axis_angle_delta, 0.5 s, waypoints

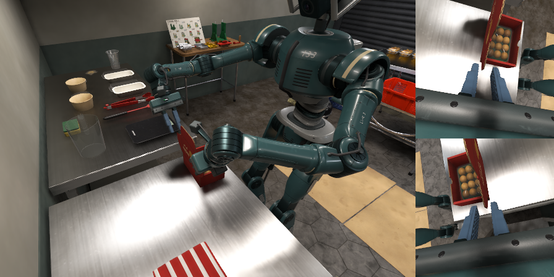R 580 -62 139, -9 57 -81, 100 4 -8, 22. L 572 171 143, -3 -57 -82, -100 -3 6, 22. Base. Camera 781 604 606, -36 -71 -60, -89 45 0

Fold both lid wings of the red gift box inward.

right position: -0.2 1.9 -2.7; rotation: 0.21 -0.19 0.96 0.2; gripper: 0.0
left position: -0.1 -1.9 -2.8; rotation: 0.80 -0.42 -0.43 0.5; gripper: 0.0
